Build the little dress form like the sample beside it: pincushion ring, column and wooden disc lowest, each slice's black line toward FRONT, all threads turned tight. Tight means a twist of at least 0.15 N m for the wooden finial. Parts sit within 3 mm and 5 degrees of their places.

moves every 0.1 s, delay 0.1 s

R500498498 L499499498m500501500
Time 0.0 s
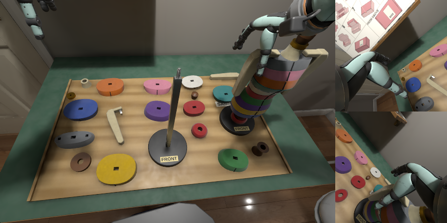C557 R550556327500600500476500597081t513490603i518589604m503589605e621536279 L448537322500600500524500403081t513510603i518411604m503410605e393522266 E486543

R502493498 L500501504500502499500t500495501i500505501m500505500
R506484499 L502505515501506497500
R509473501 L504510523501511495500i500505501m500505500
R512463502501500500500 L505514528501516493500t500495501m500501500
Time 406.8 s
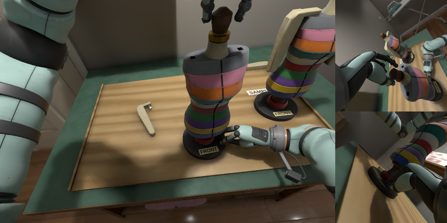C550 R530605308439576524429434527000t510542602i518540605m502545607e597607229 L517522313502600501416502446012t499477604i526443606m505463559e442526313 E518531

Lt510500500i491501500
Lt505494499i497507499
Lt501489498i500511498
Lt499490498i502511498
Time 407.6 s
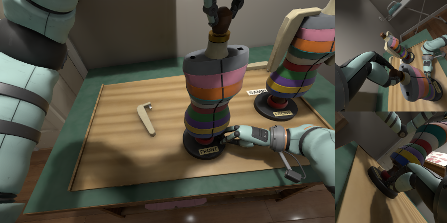C550 R530605308439576524429434527000t510542602i518540605m502545607e597607229 L517522313502600501416502446013t512478604i513442606m505463559e442526313 E518531

Lt494489499i505511498
Lt495488499i504511498
Lt497487498i503511497
Lt499487498i502511497
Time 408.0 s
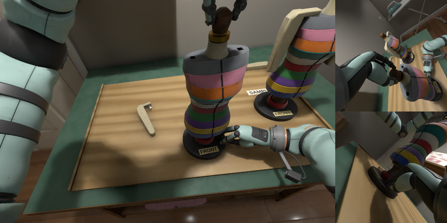C550 R530605308439576524429434527000t510542602i518540605m502545607e597607229 L517522312502600501416502446010t504477605i520445606m505463559e442526313 E518531

Lt496496500i504503500
Lt495498500i504500500
Lt495500499i504498500
Lt499502499i502496500
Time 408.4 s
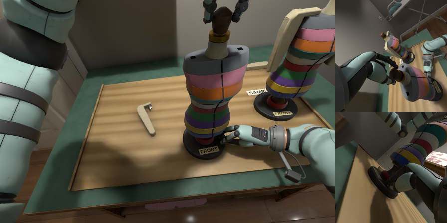C550 R530605308439576524429434527000t510542602i518540605m502545607e597607229 L517522313502600501416502446006t498474605i526448606m505463559e442526313 E518531

Lt505506500i495493500
Lt513508500i488492500
Lt516507500i485494500
Lt512503500i489498500
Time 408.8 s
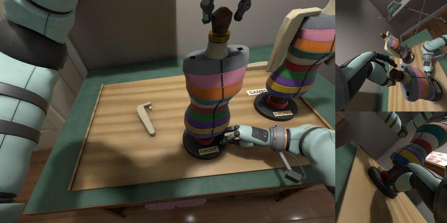C550 R530605308439576524429434527000t510542602i518540605m502545607e597607229 L517522313502600501416502446014t502478605i523441606m505463559e442526313 E518531

Lt506497499i495504499
Lt502491499i499510499
Lt501489498i501511498
Lt498491499
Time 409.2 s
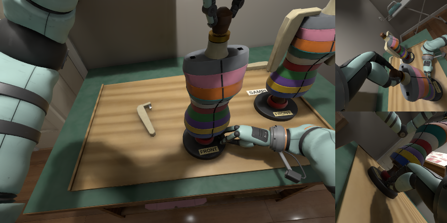C550 R530605308439576524429434527000t510542602i518540605m502545607e597607229 L517522313502600501416502446014t513479604i512441605m505463559e442526313 E518531

Li502509498
Lt496491498i503510498
Lt496490498i505510498
Lt495489498i505511498
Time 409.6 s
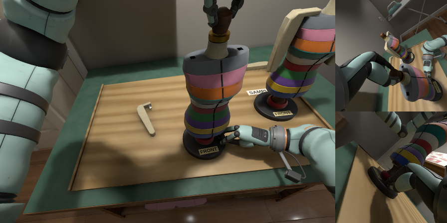C550 R530605308439576524429434527000t510542602i518540605m502545607e597607229 L517522313502600501416502446013t512478605i513442606m505463559e442526313 E518531

Lt495488498i505511497
Lt496487499i504512498
hold
Lt500487499i500511498
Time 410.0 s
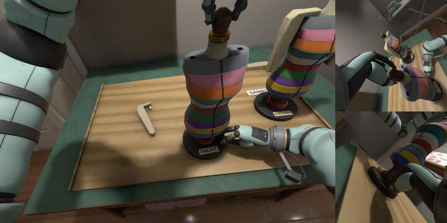C550 R530605308439576524429434527000t510542602i518540605m502545607e597607229 L517522312502600501416502446010t504476605i521445606m505463559e442526313 E518531

Lt496497500i503501500
Lt495500499i505498499
Lt497501499i504496499
Lt502505500i498494500
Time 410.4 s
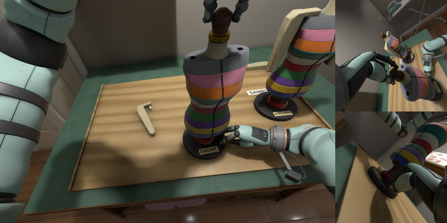C550 R530605308439576524429434527000t510542602i518540605m502545607e597607229 L517522313502600501416502446006t498474605i526449606m505463559e442526313 E518531

Lt510508500i491492500
Lt515508500i485493500
Lt514504499i487497500
Lt509499499i493502500
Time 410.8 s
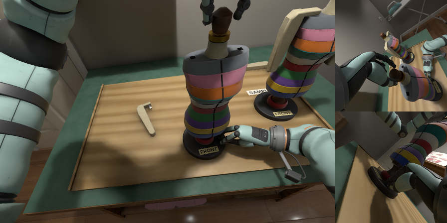C550 R530605308439576524429434527000t510542602i518540605m502545607e597607229 L517522313502600501416502446016t505480605i519440605m505463559e442526313 E518531

Lt504493499i498508500
Lt501490499i501511499
Lt498491499i501510499
hold
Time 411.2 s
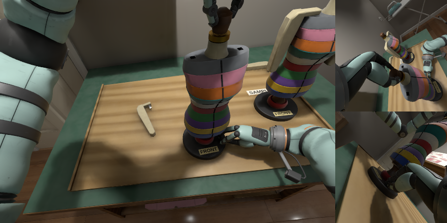C550 R530605308439576524429434527000t510542602i518540605m502545607e597607229 L517522313502600501416502446014t513479604i512442606m505463559e442526313 E518531

Lt497492498i503509497
Lt496491498i504510497
Lt495490498i505510497
Lt495489499i505511498
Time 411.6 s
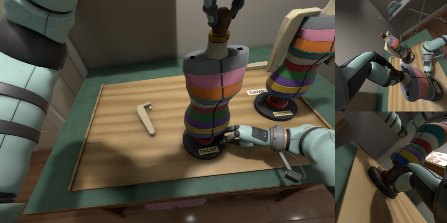C550 R530605308439575524429434527000t510542602i518540605m502545607e597607229 L517522313502600501416502446013t511478604i515443606m505463559e442526313 E518531

Lt495488499i504511498
Lt497487499i503511498
Li501511498
Lt496496500i503502500
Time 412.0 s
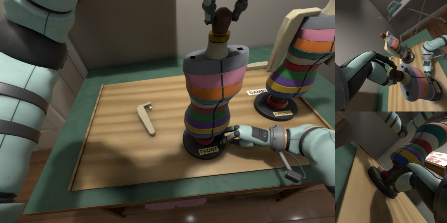C550 R530605308439576524429434527000t510542602i518540605m502545607e597607229 L517522312502600501416502446008t502475605i523447606m505463559e442526313 E518531

Lt495499500i504499500
Lt495500499i504497500
Lt500503499i501495499
Lt507506500i494493500
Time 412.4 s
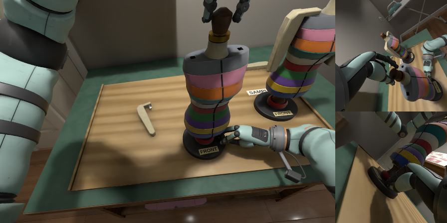C550 R530605308439576524429434527000t510542602i518540605m502545607e597607229 L517522313502600501416502446007t497474605i527448606m505463559e442526313 E518531

Lt514508500i487492500
Lt516507500i486494500
Lt511502500i490500500
Lt505495499i496506500
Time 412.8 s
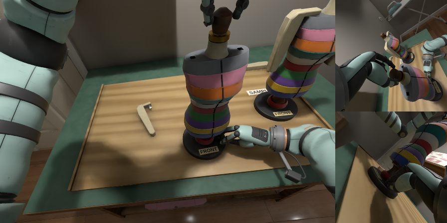C550 R530605308439576524429434527000t510542602i518540605m502545607e597607229 L517522313502600501416502446018t508481605i517439606m505463559e442526313 E518531

Lt502490498i500510499
Lt501489498i501511498
L499500501t498491498
Lt497492498i502509498
Lt496491498i504510498
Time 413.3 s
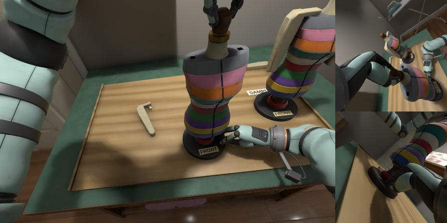C550 R530605308439576524429434527000t510542602i518540605m502545607e597607229 L517522313502600501416502446013t514478604i512442606m505463559e442526313 E518531

Lt495490499i505510498
Lt495489499i505511498
Lt495488498i504511497
Lt496487498i503512497
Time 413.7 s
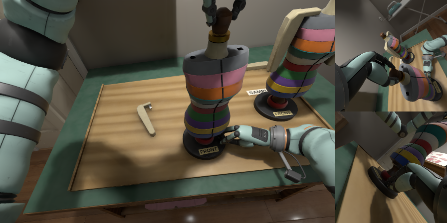C550 R530605308439576524429434527000t510542602i518540605m502545607e597607229 L517522312502600501416502446012t507477605i518444606m505463559e442526313 E518531

Li502511497
Lt500488499i500510498
Lt496498500i503500500
Lt495501500i505497500
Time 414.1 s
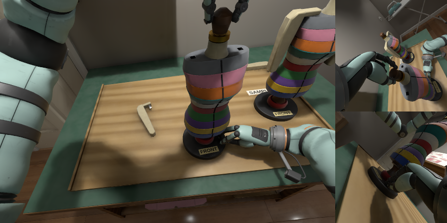C550 R530605308439576524429434527000t510542602i518540605m502545607e597607229 L517522313502600501416502446006t500474604i525449605m505463559e442526313 E518531

Lt497502499i503496500
Lt504505500i497493500
Lt511508500i489492500
Lt516507500i485494500
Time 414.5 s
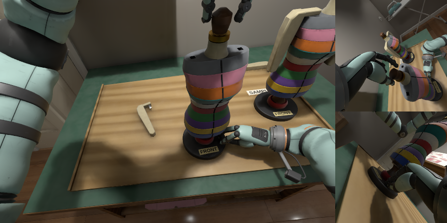C550 R530605308439575524429434527000t510542602i518540605m502545607e597607229 L517522313502600501416502446009t497475604i527444605m505463559e442526313 E518531

Lt513503499i488498500
Lt508498499i494503500
Lt503492499i499509499
Lt501490499i501511499
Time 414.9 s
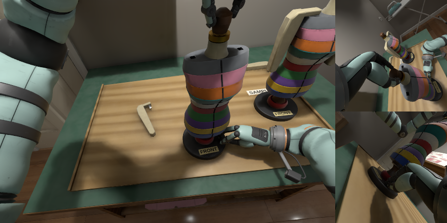C550 R530605308439576524429434527000t510542602i518540605m502545607e597607229 L517522313502600501416502446017t513480604i512439606m505463559e442526313 E518531

Lt498491499
Li501509498
Lt496492498i503510497
Lt495491498i504510497
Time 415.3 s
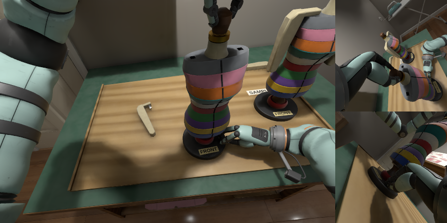C550 R530605308439576524429434527000t510542602i518540605m502545607e597607229 L517522313502600501416502446013t513478604i512442606m505463559e442526313 E518531

Lt494490498i505510498
Lt495489498i505511498
Lt496488499i505511498
Lt497487499i503512498
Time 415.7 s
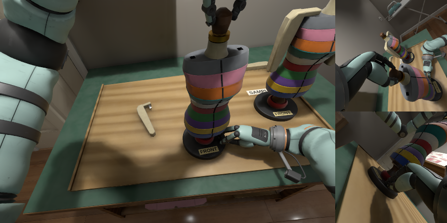C550 R530605308439576524429434527000t510542602i518540605m502545607e597607229 L517522312502600501416502446011t506477604i519444606m505463559e442526313 E518531

Lt499487499
Lt496497500i503501500
Lt495500500i504498500
Lt496501499
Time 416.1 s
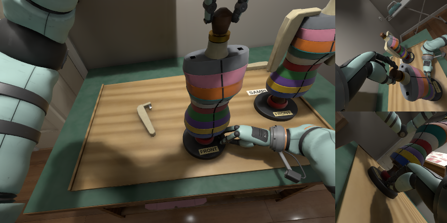C550 R530605308439576524429434527000t510542602i518540605m502545607e597607229 L517522313502600501416502446006t499474605i525449606m505463559e442526313 E518531

Lt501504500i500495500
Lt509507500i493492500
Lt515508500i486492500
Lt515506500i486495500
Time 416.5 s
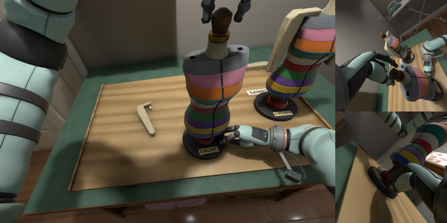C550 R530605308439576524429434527000t510542602i518540605m502545607e597607229 L517522313502600501416502446012t499477605i525443606m505463559e442526313 E518531

Lt510500499i492501499
Lt504494499i497507499
Lt501489498i500511498
Lt498490498i501510498
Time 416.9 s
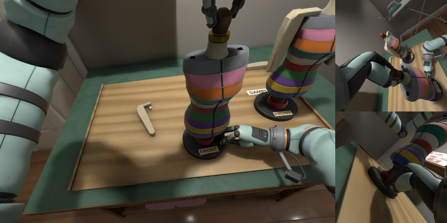C550 R530605308439576524429434527000t510542602i518540605m502545607e597607229 L517522313502600501416502446015t513480604i513441605m505463559e442526313 E518531

hold
Lt497492498i502509498
Lt496491498i504510498
Lt495490498i505510498
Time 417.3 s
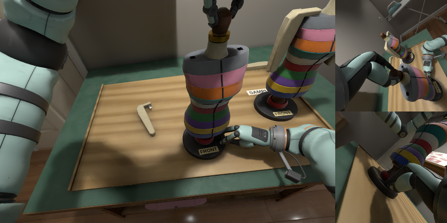C550 R530605308439575524429434527000t510542602i518540605m502545607e597607229 L517522312502600501416502446013t512478604i513442605m505463559e442526313 E518531

Lt494489499i505511498
Lt495488499i504511498
Lt497487499i503511498
Li502511498
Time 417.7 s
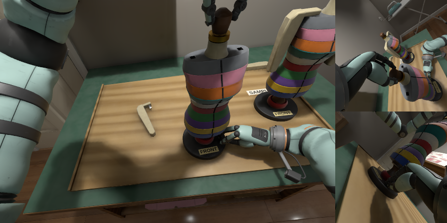C550 R530605308439576524429434527000t510542602i518540605m502545607e597607229 L517522312502600501416502446010t504477605i520445606m505463559e442526313 E518531

Lt496496500i503503500
Lt495498500i504500500
Lt495500499i504498500
Lt499502499i502496499
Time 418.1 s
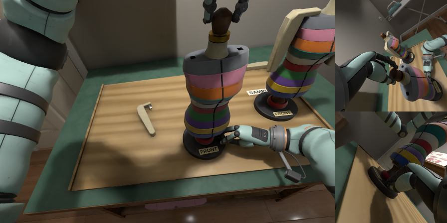C550 R530605308439576524429434527000t510542602i518540605m502545607e597607229 L517522313502600501416502446007t498474605i526448606m505463559e442526313 E518531

Lt505506500i495493500
Lt512508500i488492500
Lt516507500i485494500
Lt512502500i489498500
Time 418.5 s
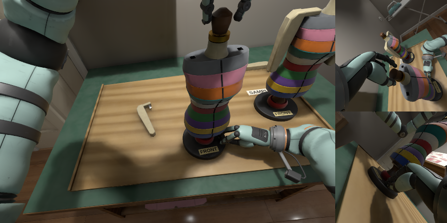C550 R530605308439576524429434527000t510542602i518540605m502545607e597607229 L517522313502600501416502446014t502478605i522441606m505463559e442526313 E518531

Lt507497499i495504499
Lt503491498i500510499
Lt501489498i501511499
Lt498491499
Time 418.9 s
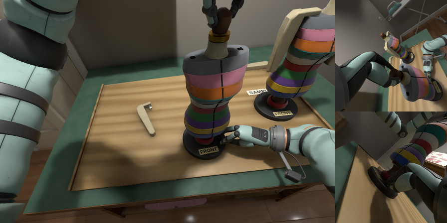C550 R530605308439575524429434527000t510542602i518540605m502545607e597607229 L517522313502600501416502446014t513479604i512441605m505463559e442526313 E518531

Lt497492499i502509498
Lt496491498i503510497
Lt496491498i505510497
Lt495490498i505511498
